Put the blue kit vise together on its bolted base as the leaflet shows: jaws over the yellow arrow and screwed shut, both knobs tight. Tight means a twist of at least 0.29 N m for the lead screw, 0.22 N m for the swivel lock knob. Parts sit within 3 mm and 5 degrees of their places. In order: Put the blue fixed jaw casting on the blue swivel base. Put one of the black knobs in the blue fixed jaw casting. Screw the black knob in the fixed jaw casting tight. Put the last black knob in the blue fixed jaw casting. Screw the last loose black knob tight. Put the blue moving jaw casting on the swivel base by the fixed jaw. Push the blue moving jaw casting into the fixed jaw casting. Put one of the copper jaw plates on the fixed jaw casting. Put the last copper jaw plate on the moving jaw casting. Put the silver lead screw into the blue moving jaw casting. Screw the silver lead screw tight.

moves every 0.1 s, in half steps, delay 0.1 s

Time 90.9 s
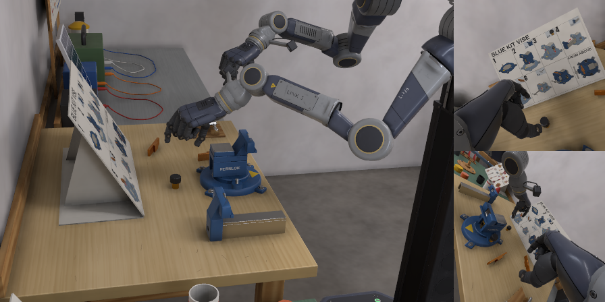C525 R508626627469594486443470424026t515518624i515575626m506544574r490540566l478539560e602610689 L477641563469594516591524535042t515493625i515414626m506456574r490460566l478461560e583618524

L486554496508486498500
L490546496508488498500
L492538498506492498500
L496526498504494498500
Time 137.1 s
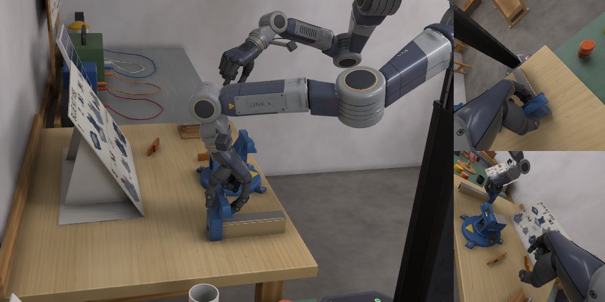C525 R508626627469594486443470424026t515518624i515575626m506544574r490540566l478539560e602610689 L503653510467594493408466480034t515479625i524430626m506431626r490459566l479461560e567585498

Lt500495500i500500499
Lt500495500
Lt500496499i500505499m500502499
L504498500t501488497i499510499m500507498r500500498l500500498
Lt501479493i499514497m500511496r500500497
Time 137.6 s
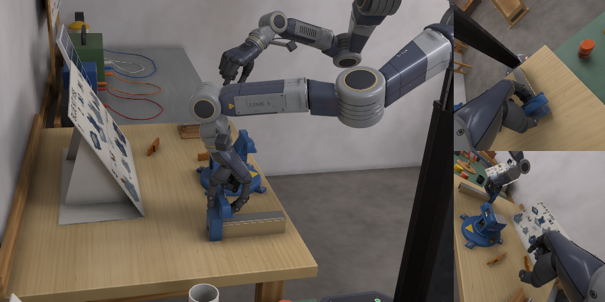C525 R508626627469594486443470424026t515518624i515575626m506544574r490540566l478539560e602610689 L502654510467594493408466480030t516475625i524430625m506430625r490459566l479461560e567585498

L504498500t502476492i498514496m500512496l501500497
Li498515496r500500497l501499497
Lr500500497
L504490500r500500497l500500498
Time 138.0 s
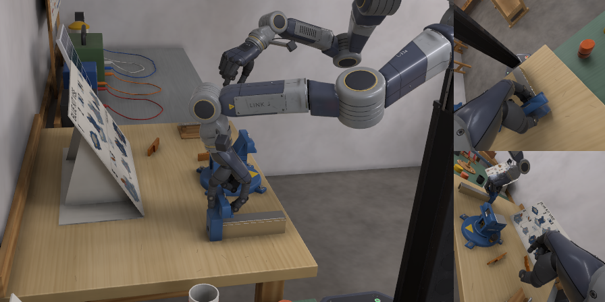C525 R508626627469594486443470424026t515518624i515575626m506544574r490540566l478539560e602610689 L502654510466594492408465480026t516473624i524432625m507433625r490459562l479460556e567585498

L506478500r500500497l500500498e494484496
L504464500
L504452498500498500500m499511496r500499497l500499498
L506444498502492498500
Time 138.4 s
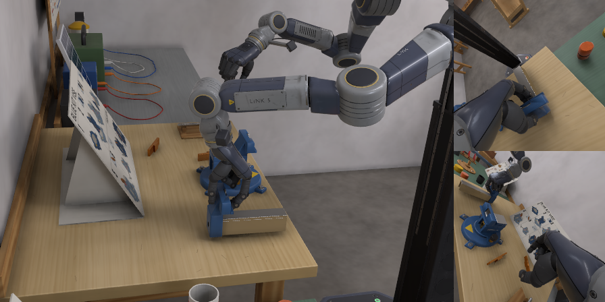C525 R508626627469594486443470424026t515518624i515575626m506544574r490540566l478539560e602610689 L502650510466594492408465480026t515473624i524431626m507433625r490460559l479460554e567583496

L508452496502486498500
L508468494500480498500t503478493r500499498l500499498
L508482492500476498500
L506488490500474500500
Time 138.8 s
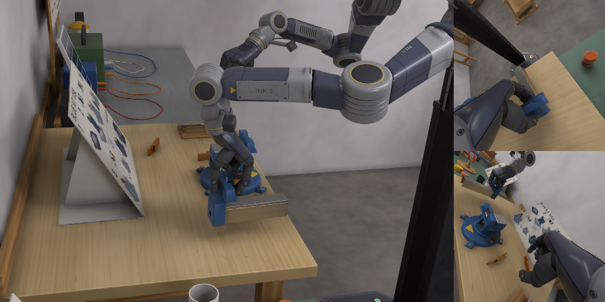C525 R508626627469594486443470424026t515518624i515575626m506544574r490540566l478539560e602610689 L503643508468594489411466469026t515473624i524431626m506433625r490458557l478459552e568581494

L508490490500470500500
L508490488502468498500
L508490488502466498500
L510488488500466500500
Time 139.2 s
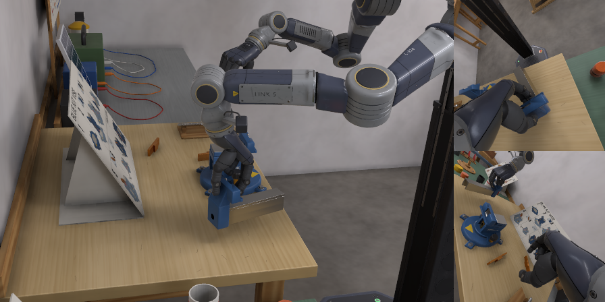C525 R508626627469594486443470424026t515518624i515575626m506544574r490540566l478539560e602610689 L504642505472594482421466449026t515473624i524431626m506433625r490458556l478458551e569582492

L510488488500466500500
L508490488502466498500
L508490490502466498500e506498492
L510490490502464498500e510498488
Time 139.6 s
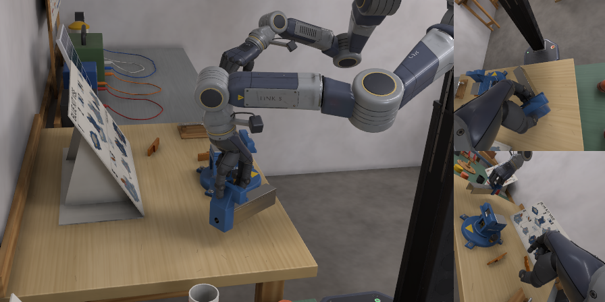C525 R508626627469594486443470424026t515518624i515575626m506544574r490540566l478539560e602610689 L505642502478594475437467430026t515473624i524431626m506433625r490458556l478458551e571583490

L510490492502464500500e510502488
L510490494502466500500e512506490
L510490494500466500500e510506490
L510490496500466498500e510504492
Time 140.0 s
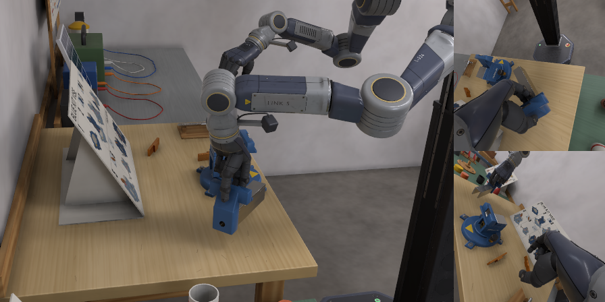C525 R508626627469594486443470423026t515518624i515575626m506544574r490540566l478539560e602610689 L507641500485594470459467415026t515473624i524431626m506433625r490458556l478458551e575584486

L510490496502464498500t504478493m500512495r499499500e512506492
L510490496502464500500e516506488
L512492498502466500500e518508488
L512490500502466500500e516506488
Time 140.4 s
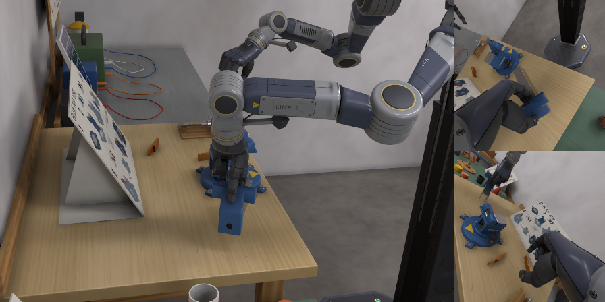C525 R508626627469594486443470423026t515518624i515575626m506544574r490540566l478539560e602610689 L509641498494594467483467407026t516473624i524431626m507433625r490457556l478458551e578586484

L510490500502466500500
L510492498502466500500
L510492500500464500500
L512490500500464500500
